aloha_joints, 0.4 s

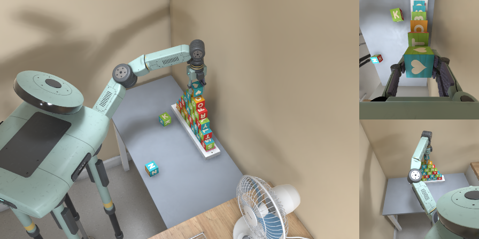R joints 4 119 86 58 66 109 -117, 697 -356 325, 0 0 -100, 76 -65 0, 50. Torso joints 607. Camera -559 -819 1620, 60 27 -75, 39 -92 -1
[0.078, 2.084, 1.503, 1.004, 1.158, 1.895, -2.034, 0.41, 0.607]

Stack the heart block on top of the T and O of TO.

[0.052, 2.079, 1.496, 1.053, 1.157, 1.871, -2.055, 0.35, 0.607]
